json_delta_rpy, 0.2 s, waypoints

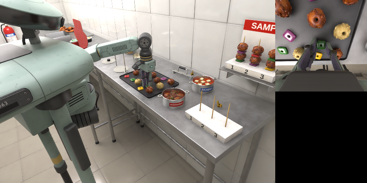R 654 10 25, 0 0 -100, -31 -95 0, 27. Base. Camera -48 -569 536, 62 59 -52, 64 -76 -10

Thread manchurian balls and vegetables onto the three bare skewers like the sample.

{"arm": {"position": {"x": 0.1, "y": 0.0, "z": 28.0}, "rotation": {"roll": 0.0, "pitch": -0.1, "yaw": 0.0}, "grip": 0.20}, "base": {"forward": 0.0, "left": 0.1, "turn_left": 0.0}}
